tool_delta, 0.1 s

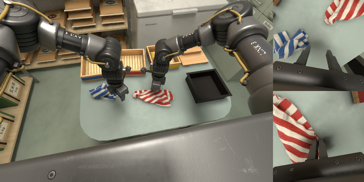R 112 668 391, -1 100 -4, 22 4 98, 5. L -89 585 304, 0 100 0, 65 0 -76, 47. Camera 682, 0 87 49, 100 0 0

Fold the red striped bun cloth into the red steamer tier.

R499500498500500500502 L500500500
